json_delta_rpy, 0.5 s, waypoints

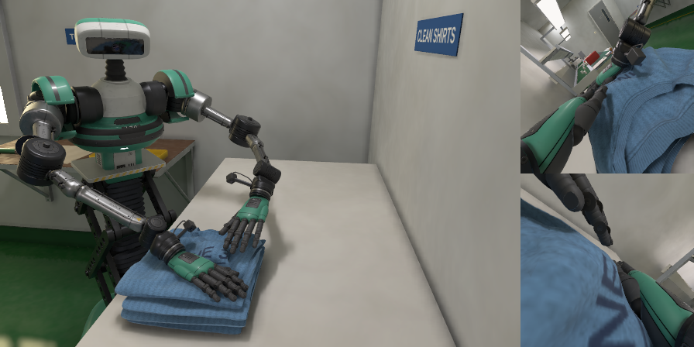R 708 -86 7, 39 11 -91, 88 26 40, 28, tips 51 105 74, 27 143 97, 4 153 102, -18 145 97, -40 123 85. L 628 64 61, 12 -22 -97, -49 84 -25, 29, tips 55 -104 74, 27 -144 97, 4 -153 102, -17 -145 97, -40 -120 88. Base. Camera 1367 -512 589, -72 62 -32, 65 76 0

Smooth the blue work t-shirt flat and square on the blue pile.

{"right": {"position": {"x": 0.0, "y": 0.1, "z": -0.9}, "rotation": {"roll": -0.1, "pitch": 0.0, "yaw": 0.0}, "grip": 0.30, "thumb": {"thumb_x": 0.0, "thumb_y": -0.6, "thumb_z": 0.0}, "index": {"index_x": -0.2, "index_y": -0.5, "index_z": 0.9}, "middle": {"middle_x": 0.2, "middle_y": -0.2, "middle_z": 0.3}, "ring": {"ring_x": -0.1, "ring_y": 0.1, "ring_z": 0.2}, "little": {"little_x": 0.2, "little_y": -0.3, "little_z": -0.4}}, "left": {"position": {"x": -3.9, "y": 9.7, "z": -37.9}, "rotation": {"roll": 0.1, "pitch": -0.1, "yaw": 0.0}, "thumb": {"thumb_x": 0.0, "thumb_y": 0.0, "thumb_z": -0.1}, "index": {"index_x": -0.1, "index_y": 0.3, "index_z": -0.2}, "middle": {"middle_x": 0.0, "middle_y": 0.0, "middle_z": -0.1}, "ring": {"ring_x": 0.2, "ring_y": -0.2, "ring_z": 0.2}, "little": {"little_x": -0.2, "little_y": -2.1, "little_z": -2.7}}, "base": {"forward": -0.1, "left": 0.1, "turn_left": 0.0}}
